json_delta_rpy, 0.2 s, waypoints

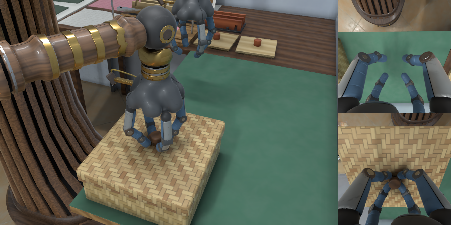R 518 -272 123, -2 0 -100, 75 67 -1, 30, tips 0 -25 177, 24 0 178, -1 25 177, -25 0 177. L 485 151 168, 0 0 -100, -66 75 0, 65, tips 0 43 179, 43 0 179, 0 -42 179, -42 0 179. Base. Camera 739 -828 648, -26 76 -60, 95 32 0

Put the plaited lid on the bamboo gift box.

{"right": {"position": {"x": -2.9, "y": -3.3, "z": 33.7}, "rotation": {"roll": 0.0, "pitch": 0.1, "yaw": 0.0}, "grip": 0.31, "thumb": {"thumb_x": 0.0, "thumb_y": -16.5, "thumb_z": 1.0}, "index": {"index_x": 21.4, "index_y": 0.0, "index_z": 0.5}, "middle": {"middle_x": 0.0, "middle_y": 18.8, "middle_z": 0.9}, "ring": {"ring_x": -20.4, "ring_y": 0.0, "ring_z": 0.5}}, "left": {"position": {"x": 0.0, "y": 0.1, "z": -0.1}, "rotation": {"roll": -0.1, "pitch": -0.1, "yaw": 0.0}, "grip": 0.34, "thumb": {"thumb_x": 0.0, "thumb_y": 0.1, "thumb_z": 0.0}, "index": {"index_x": -0.5, "index_y": 0.0, "index_z": -0.1}, "middle": {"middle_x": 0.0, "middle_y": -0.3, "middle_z": 0.0}, "ring": {"ring_x": 0.2, "ring_y": 0.0, "ring_z": 0.0}}}
